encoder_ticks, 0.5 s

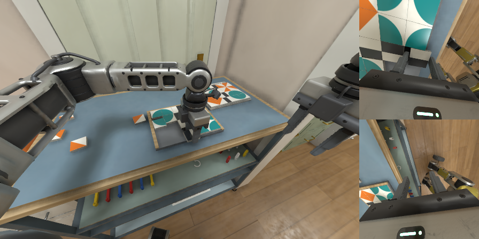R joints 98 60 -72 123 -73 108 -53, 340 -229 153, 0 0 -100, -87 -49 0, 52. L joints 92 19 -91 98 92 -90 19, 412 22 42, 1 0 -100, -87 -49 -1, 52. Torso joints 387. Base. Head 10 42. Camera 122 15 367, 73 13 -67, 17 -98 0
3158,2732,1224,3448,1219,3276,1444,52,3096,2266,1016,3168,3091,1028,2261,52,387,0,0,2048,2162,2526

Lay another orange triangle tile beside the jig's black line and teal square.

3159,2732,1224,3447,1219,3276,1444,52,3134,2241,984,3219,3011,1006,2335,52,387,0,0,2048,2161,2526
